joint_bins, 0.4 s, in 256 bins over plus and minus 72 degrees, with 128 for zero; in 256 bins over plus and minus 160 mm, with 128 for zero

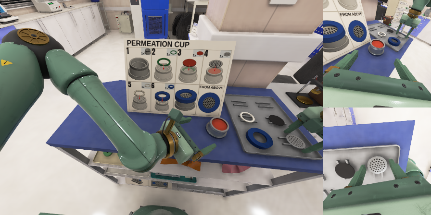R joints 106 89 -99 110 -124 105 -109, 396 -474 924, -1 0 -100, -99 -13 1, 67. L joints 113 10 -123 137 156 73 93, 371 -103 977, 50 -78 -38, -84 -54 0, 104. Torso joints 274. Base. Camera 172 5 1307, 67 5 -74, 7 -100 0

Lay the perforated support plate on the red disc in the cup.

128 129 128 128 128 127 129 113 128 128 128 128 128 128 128 241 128 128 128 128
